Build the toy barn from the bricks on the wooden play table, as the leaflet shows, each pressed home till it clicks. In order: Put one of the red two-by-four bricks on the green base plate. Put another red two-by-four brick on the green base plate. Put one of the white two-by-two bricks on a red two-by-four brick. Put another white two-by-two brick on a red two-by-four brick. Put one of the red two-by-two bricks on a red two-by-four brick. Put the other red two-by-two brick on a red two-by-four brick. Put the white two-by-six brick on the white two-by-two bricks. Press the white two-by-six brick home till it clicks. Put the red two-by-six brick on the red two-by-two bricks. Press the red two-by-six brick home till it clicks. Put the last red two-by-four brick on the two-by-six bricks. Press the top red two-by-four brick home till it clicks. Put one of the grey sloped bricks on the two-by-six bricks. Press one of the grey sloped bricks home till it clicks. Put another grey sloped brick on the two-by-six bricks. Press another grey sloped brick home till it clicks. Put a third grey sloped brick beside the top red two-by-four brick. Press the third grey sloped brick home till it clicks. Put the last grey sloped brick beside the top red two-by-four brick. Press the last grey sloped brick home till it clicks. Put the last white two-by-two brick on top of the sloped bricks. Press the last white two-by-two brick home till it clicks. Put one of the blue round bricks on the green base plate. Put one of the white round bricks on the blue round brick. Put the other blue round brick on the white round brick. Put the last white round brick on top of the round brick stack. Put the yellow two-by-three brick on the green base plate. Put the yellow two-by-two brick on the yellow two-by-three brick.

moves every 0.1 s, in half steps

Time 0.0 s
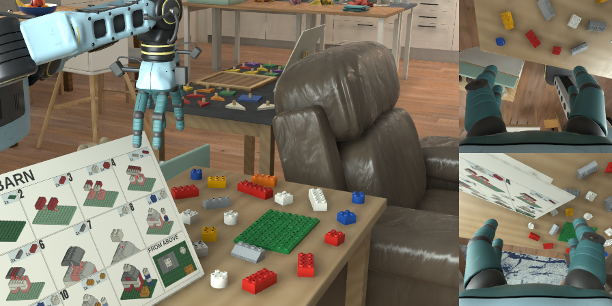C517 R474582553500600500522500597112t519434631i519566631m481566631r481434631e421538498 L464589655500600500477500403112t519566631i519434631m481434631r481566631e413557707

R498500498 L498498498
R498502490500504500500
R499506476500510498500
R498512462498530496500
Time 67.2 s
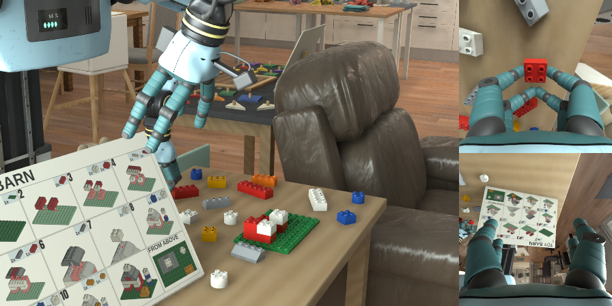C517 R486558477464592516459500409112t519434631i519566631m481566631r481434631e430502484 L463642635500600500405500531025t518520630i519479630m481495626r481505626e489538686

L592444454500438500500i500537480
L613460443500418500500m500520487r500480487
L623472437500404500500t501477491i500536481m500519488
L625474435500398498500t501478491r500481488
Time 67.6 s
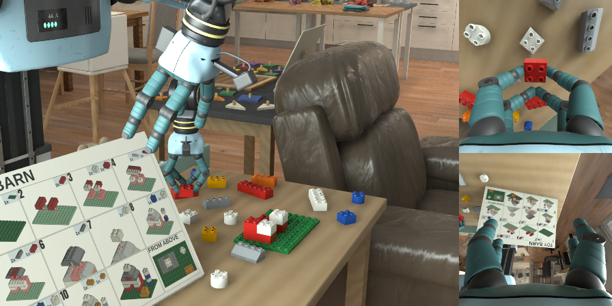C517 R486558477464592516459500409112t519434631i519566631m481566631r481434631e430503484 L482635626499600500401499485025t519520630i519479631m481495626r481505626e491533686

L625476435500398498500e536504461
L625476435500398498500i500535482m500518489
L627476435500398498500t500478492r500482489
L625476435500400498500t499479492i500534482
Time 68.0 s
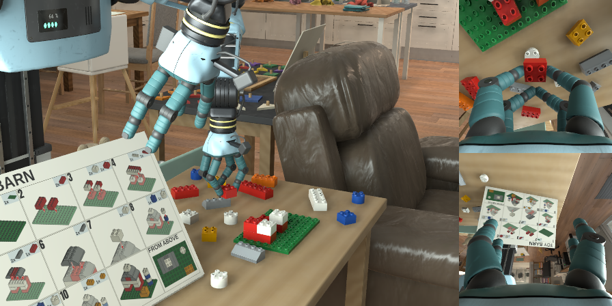C517 R486558477464592516459500409112t519434631i519566631m481566631r481434631e430502484 L503632615499600500427500432025t519520630i519479631m481495626r481505626e496534680

L615482441500414498500
L600490446498434498500i500534483m500517490
L568510463498460498500i500533483r500483490
L537526480
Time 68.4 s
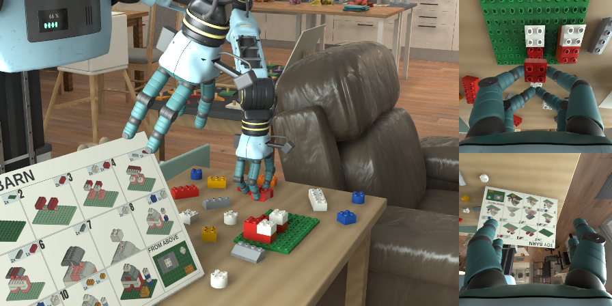C517 R486558477464592516459500409112t519434631i519566631m481566631r481434631e430502484 L518630608499600500455500411025t518520630i519479631m481495626r481505626e501537672

L512530493
L502522500t501480493i500532484m500516491r500484491
hold
L498504502
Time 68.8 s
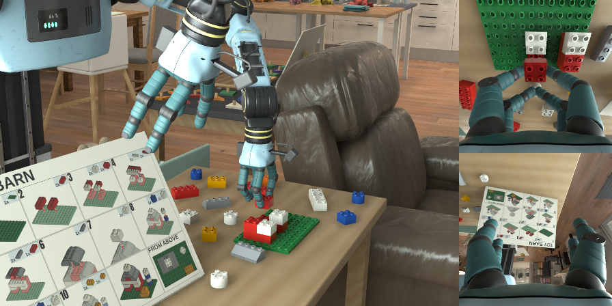C517 R486558477464592516459500409112t519434631i519566631m481566631r481434631e430502484 L520635607500600500457500410025t519520630i519479631m481495626r481505626e502539670

Li500532485
L498500500t500481493i500531486m500514492r500485492
Li500530486r500486492
Lt499482493
Li500529487m500513493r500487493
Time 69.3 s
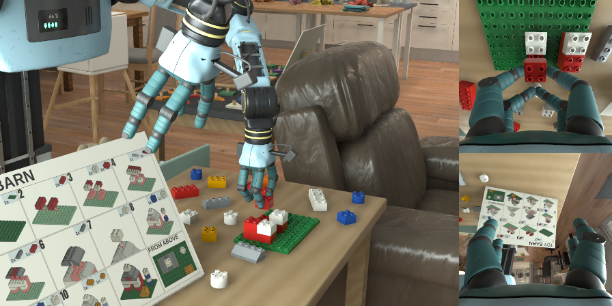C517 R486558477464592516459500409112t519434631i519566631m481566631r481434631e430502484 L520635607500600500457500410025t518520630i519479631m481495626r481505627e502539670

Lt500482494
hold
Lt500483494
hold
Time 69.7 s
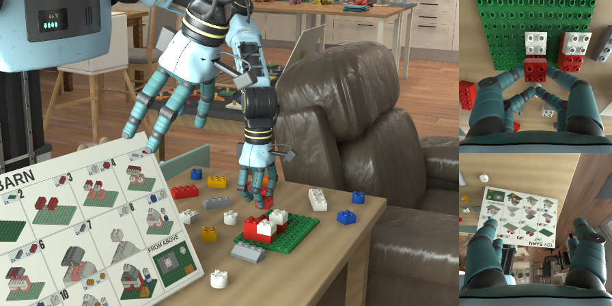C517 R486558477464592516459500409112t519434631i519566631m481566631r481434631e430502484 L520635607500600500457500410025t518521630i519479631m481495626r481505627e502539670

L498502500
L498508498502500500500i500528487m500512494r500488493
L498514498
L498518498e507506484
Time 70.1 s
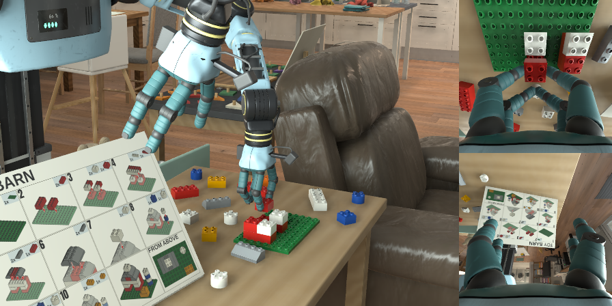C517 R486558477464592516459500409112t519434631i519566631m481566631r481434631e430502484 L520637606500600500457500410025t518521630i519479631m481494627r481505627e502540669

L500520500
L502516500
L502514498
L500510498
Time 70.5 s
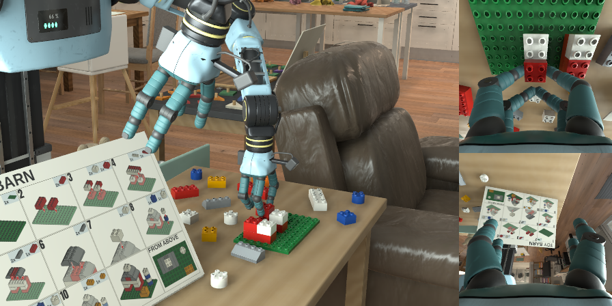C517 R486558477464592516459500409112t519434631i519566631m481566631r481434631e430502484 L521639606500600501457500410025t518521630i519479631m481494627r481505627e503541667

L498508500
L498506500
L498508500
L498508500
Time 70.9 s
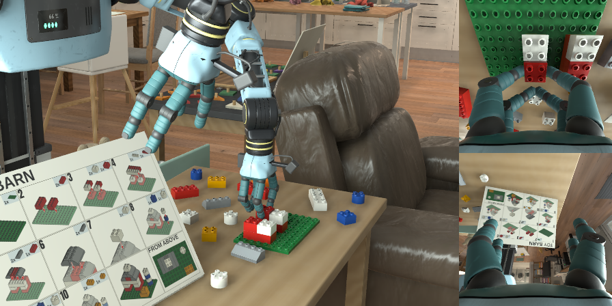C517 R486558477464592516459500409112t519434631i519566631m481566631r481434631e430502484 L521641606500600501457500410025t518521630i519479631m481494627r481505627e503542666

L498510500
L498512502
L498514502
L498518502
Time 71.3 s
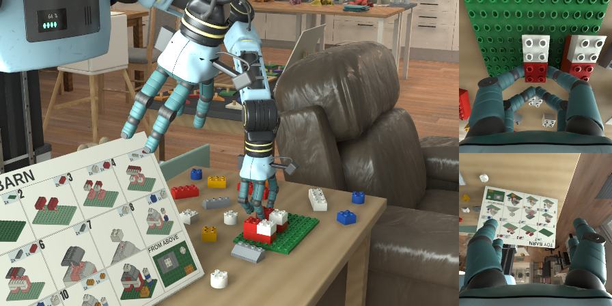C517 R486558477465592516459501409112t519434631i519566631m481566631r481434631e430502484 L521642606500600500457500410025t518521630i519479630m481494627r481505627e503542666

L498514502
L498504502
L498500502
Li500529487m500513493r500487493
